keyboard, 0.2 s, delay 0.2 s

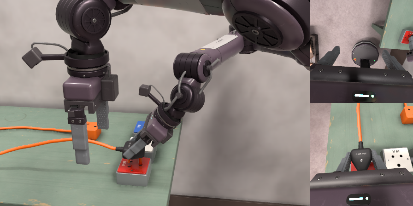R -65 512 867, -68 72 9, 14 0 99, 51. L -107 319 573, 0 100 0, 14 0 99, 110. Camera 603, 0 40 91, 100 1 0

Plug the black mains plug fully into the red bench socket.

R> d1 f8 s1 x10
